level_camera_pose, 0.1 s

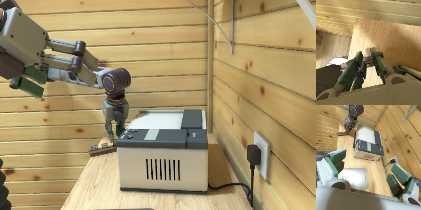R -166 70 480, 42 61 67, 90 -22 -37, 112. L -178 353 960, -15 94 30, 90 0 44, 23. Camera 414, -1 25 97, 100 4 0
R458518370542561567590478463112 L455588490485594530590500544023

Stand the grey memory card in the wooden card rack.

R458517370542561567590478463112 L455587490485594530590500544000
